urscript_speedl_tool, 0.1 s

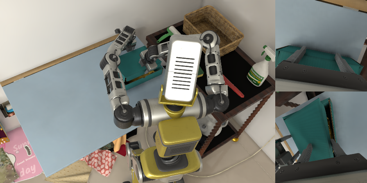R 127 1357 1103, -18 94 29, 49 34 -80, 61. L 13 1405 1246, -8 99 14, 85 0 52, 97. Base. Camera 1460, 6 82 56, 100 -7 0

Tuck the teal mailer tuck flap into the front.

speedl(in_tool([0.000, 0.017, 0.024, 0.12, -0.01, 0.01]), a=5) # right
rq_move(115) # right
speedl(in_tool([0.000, 0.000, 0.000, 0.00, 0.00, 0.00]), a=5) # left
rq_move(30) # left
set_base([0.000, 0.000, 0.00])
